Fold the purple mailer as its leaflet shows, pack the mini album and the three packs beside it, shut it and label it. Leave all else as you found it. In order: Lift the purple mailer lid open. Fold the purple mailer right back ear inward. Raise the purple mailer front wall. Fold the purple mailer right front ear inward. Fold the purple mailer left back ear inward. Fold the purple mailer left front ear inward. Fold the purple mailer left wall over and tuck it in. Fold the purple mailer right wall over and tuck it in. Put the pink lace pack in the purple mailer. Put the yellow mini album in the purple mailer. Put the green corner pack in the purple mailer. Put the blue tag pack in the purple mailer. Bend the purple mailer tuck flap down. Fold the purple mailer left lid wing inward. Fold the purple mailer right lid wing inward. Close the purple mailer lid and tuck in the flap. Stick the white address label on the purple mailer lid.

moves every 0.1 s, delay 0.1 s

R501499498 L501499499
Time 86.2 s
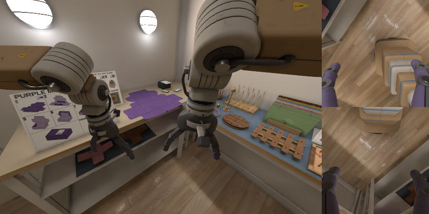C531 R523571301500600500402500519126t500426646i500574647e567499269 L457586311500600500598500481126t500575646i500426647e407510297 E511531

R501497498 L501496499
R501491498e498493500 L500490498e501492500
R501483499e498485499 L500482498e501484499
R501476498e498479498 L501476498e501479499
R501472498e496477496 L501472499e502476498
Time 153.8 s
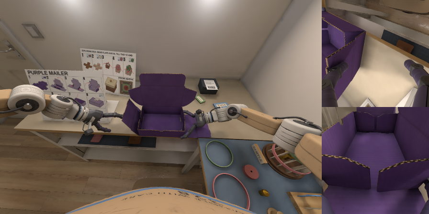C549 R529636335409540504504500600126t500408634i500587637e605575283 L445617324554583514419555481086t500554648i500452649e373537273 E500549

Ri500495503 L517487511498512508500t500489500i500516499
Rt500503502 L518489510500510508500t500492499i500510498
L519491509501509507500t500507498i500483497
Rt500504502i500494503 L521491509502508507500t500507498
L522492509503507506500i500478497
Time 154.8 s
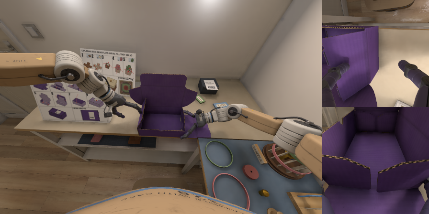C549 R529636335409540504505500600126t500409634i500586637e605575283 L463611333538592509408538503085t500550646i500448645e396528293 E500549

Ri500493503 L514503501504499500500t500491500i500513501
Rt500504502 L513503501504498499500t500489500i500514501
L512504501505498499500t500485499i500520499
Rt500499500i500499501 L511505500505498500500t500488499e508502504
R499498498t500503503i500493505 L510507499504498500500t500503501i500493501
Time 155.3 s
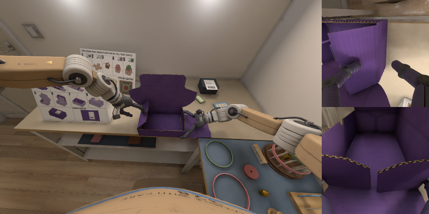C549 R529636335409540504505500600126t500409634i500587637e605575283 L470613334539591517408539504045t500533645i500472645e399529294 E500549

R499498497t500509505i500484508 L511506499504498501500t500505501i500488502
Rt500512506i500480508 L510507500505498501500i500484502
Rt500512507i500480509 L510506500505498501500i500487501
Ri500481508 L506504499i500490501
Rt500511506
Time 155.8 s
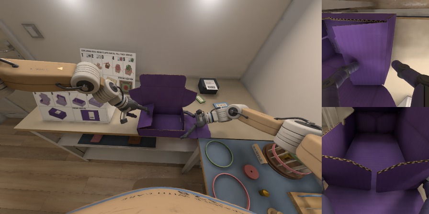C549 R528636334409540504505500600126t500410635i500584639e605575283 L475616335537590524407537503064t500538646i500458647e403531296 E500549

R499498498
Li500498500
Rt500514507i500477509 L500500499501500501500i500502500
Rt500520509i500467510 L503505502504500506500i500504500
Rt500521509i500466510 L507511505507499512500t500498500i500505500
Rt500521509i500464510 L508515506510498514500i500505500
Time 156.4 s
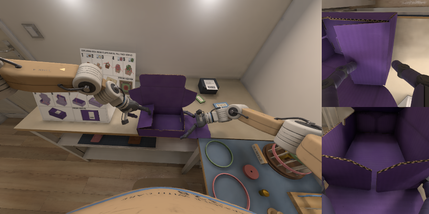C549 R529636334409540504505500600126t500411636i500584639e605575283 L476619336530591529405530505062t500538646i500459647e409531298 E500549

Rt500521509 L507516505511498514500t500496500i500505500
L503516503511498511500i500505500
L501514502511498508500t500499500i500505500
L499512502509498505500i500505500
L498511501507498503500t500495499i500506499
